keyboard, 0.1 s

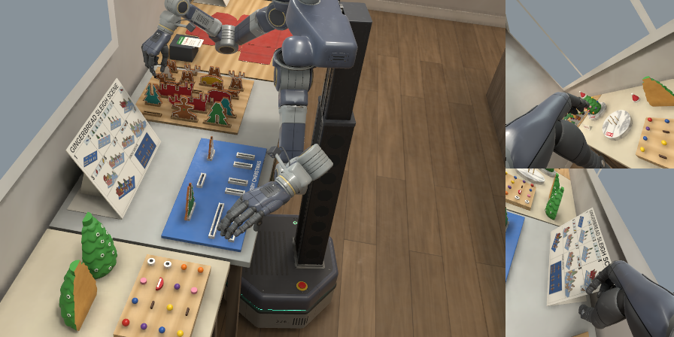R -271 1028 1677, 2 100 -2, -68 0 -73, 11, tips 15 29 125, 15 65 126, 7 44 74, -10 40 66, -21 39 60. L 31 960 881, -39 88 -28, 72 48 51, 96, tips 15 12 123, 21 -106 124, 4 -106 125, -13 -107 122, -28 -104 102. Base. Camera 2128, 4 66 75, 100 -6 0

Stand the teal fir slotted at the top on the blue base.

R> a8 f3 w21 q3
